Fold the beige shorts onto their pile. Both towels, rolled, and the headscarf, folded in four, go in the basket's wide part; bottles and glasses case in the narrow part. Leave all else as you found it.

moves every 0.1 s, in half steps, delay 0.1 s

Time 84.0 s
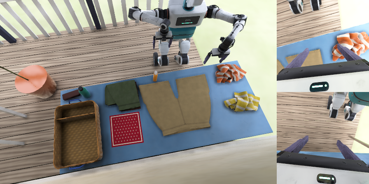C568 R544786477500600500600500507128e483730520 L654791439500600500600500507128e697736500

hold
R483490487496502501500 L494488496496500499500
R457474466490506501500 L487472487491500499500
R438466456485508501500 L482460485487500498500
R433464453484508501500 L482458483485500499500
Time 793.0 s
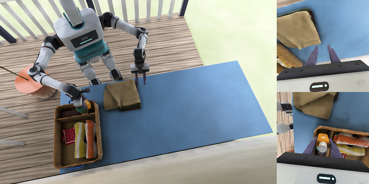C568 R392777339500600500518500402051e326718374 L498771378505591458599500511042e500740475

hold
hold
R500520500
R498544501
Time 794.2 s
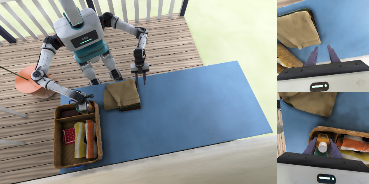C568 R391801339500600500518500402051e324729373 L498771378505591458599500511042e500740475

hold
hold
hold
R501504502
R501508502
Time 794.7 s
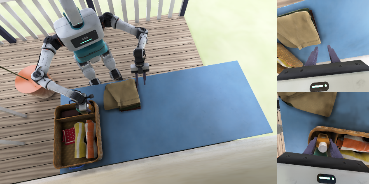C568 R391801339500600500518500402051e324729373 L498771378505590458599500511042e500740475

R500510500
R500510500
R500510500
R500510500
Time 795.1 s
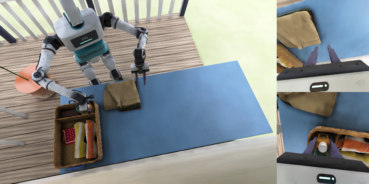C568 R391804339500600500518500402051e324730372 L498771378505591458599500511042e500740475

hold
R500502500
hold
hold
R500502500500500500511
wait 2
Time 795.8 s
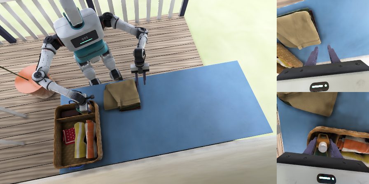C568 R391804339500600500518500402051e324731372 L498771378505590458599500511042e500740475

hold
hold
hold
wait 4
R500476500
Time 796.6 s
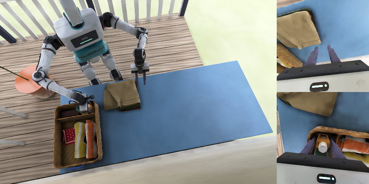C568 R391805339500600500518500402062e324731372 L498771378505590458599500511042e500740475

R500452500
R500442500
R500446500
R500450500
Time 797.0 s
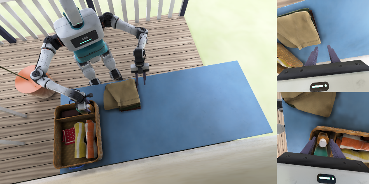C568 R391793339500600500518500402062e324726373 L498771378505590458599500511042e500740475

R500452500e505474502
R498454501e503474503
R498456501e503478503
R500456500e503482503
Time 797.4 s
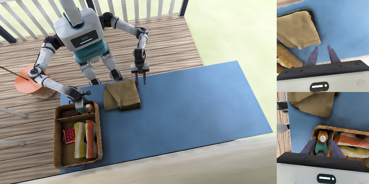C568 R391783339500600500518500402062e324721374 L498771378505590458599500511042e500740475

R499458498e506478504
R499474498e503486503
R498492501
hold
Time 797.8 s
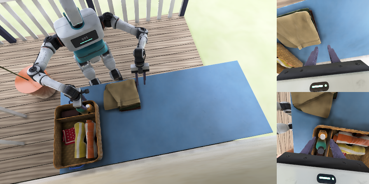C568 R391777339500600500518500402062e325718374 L498771378505590458599500511042e500740475

R500502500
hold
hold
R489478491497500499527
R480456484496500499500
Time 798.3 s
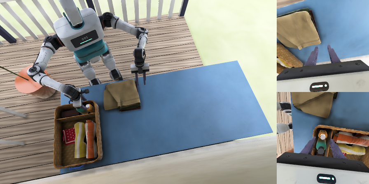C568 R390776338500600499518499402062e324717374 L498771378505591458599500511042e500740475

R476448481493500498500
R471452478491500499500
R454464469491500499500
R434474461489500499500
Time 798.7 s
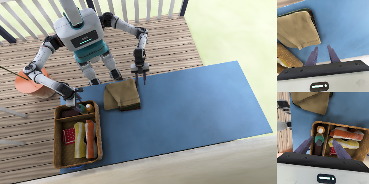C568 R383765333502600493518493402089e319714375 L498771378505590458599500511042e500740475

R424480456489500498500
R423482454489500498500
R424482456489500498500
R426482456489500499500
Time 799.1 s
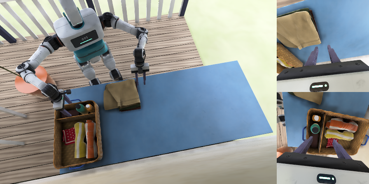C568 R366761323504599485518484403089e306714378 L498771378505590458599500511042e500740475

R431488458489500498500
R435496459490500497500
R438500460492498496500
R440502459494498496500
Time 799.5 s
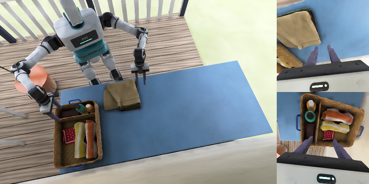C568 R351760314506597478518477404089e297716380 L498771378505590458599500511042e500740475

R438502460492500496500
R438500460492500496500
R438498462492500496500e475502513
R443500464492500496500
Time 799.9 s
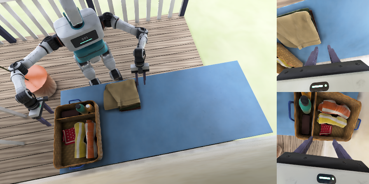C568 R337760305510596473518471406089e291718382 L498771378505590458599500511042e500741475

R465500478
R489500491
hold
hold
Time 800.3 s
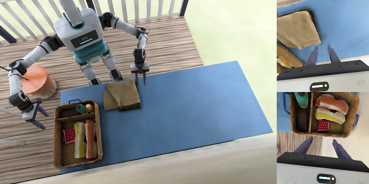C568 R333760302511595471518469406089e289718383 L498771378505590458599500511042e500741475

R482494534499500498539 L501490516500500500540
R465488565501498496500 L503480533500500500540
R457482578500498494500 L503474541500500500540
R459484577502498495500 L505478539500500500540
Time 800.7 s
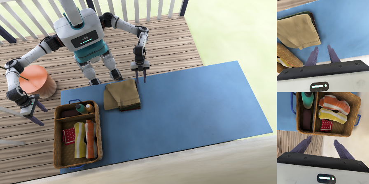C568 R327757313513595470518468407123e278721390 L498767383505590457599500511043e502740479

R458488576503498497500 L507480538500500500540
R458486576502498495500 L507478538500500500540
R457484578 L504478537500500500540
R457486578503500497500 L504478537503500501538
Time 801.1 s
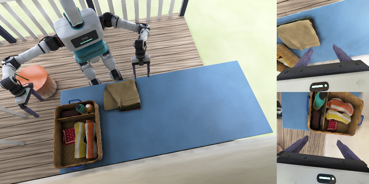C568 R318754329516594471518468407128e266727401 L500763392505590457599500511111e505739485

R459486577502498495500 L505478539
R461488572502498495500 L503480535
R476492546 L503488522
L503496508500500500500
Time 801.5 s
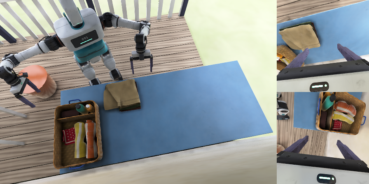C568 R310752343520594472517468407128e259732410 L500758399505591458599500512128e506738490

hold
L499502498
hold
hold
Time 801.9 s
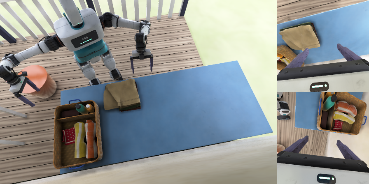C568 R310752343519594472517469407128e259732410 L501758399505591458599500511128e506738490

hold
hold
hold
hold
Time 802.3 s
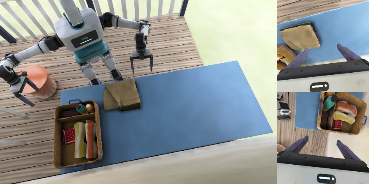C568 R310752343519594473517469407128e259732410 L501759399505591458599500511128e506738490

hold
hold
hold
hold
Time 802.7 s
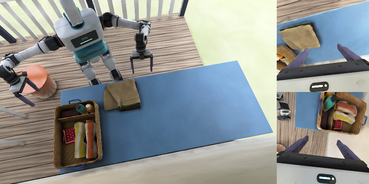C568 R310752343519594473517469407128e259732410 L501759399505591458599500511128e506738490

done
